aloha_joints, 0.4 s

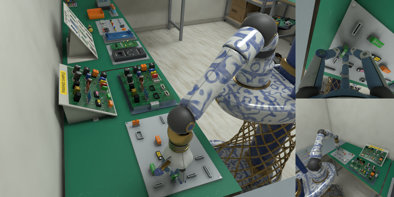R joints -53 56 -20 75 22 53 109, 493 373 30, 0 1 -100, 16 -99 -1, 4, tips 0 -13 146, 5 6 144, -6 6 143. Torso joints 536. Base. Camera 632 792 697, -10 -78 -62, -99 14 -2
[-0.917, 0.979, -0.354, 1.301, 0.375, 0.921, 1.894, 0.03, 0.000, -0.013, 0.146, 0.005, 0.006, 0.144, -0.006, 0.006, 0.143, 0.536, 0.000, 0.000, 0.000]

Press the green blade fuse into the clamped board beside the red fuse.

[-0.922, 0.914, -0.370, 1.322, 0.358, 0.968, 1.894, 0.06, 0.000, 0.008, 0.133, -0.013, -0.008, 0.128, 0.012, -0.007, 0.129, 0.536, 0.000, 0.000, 0.000]
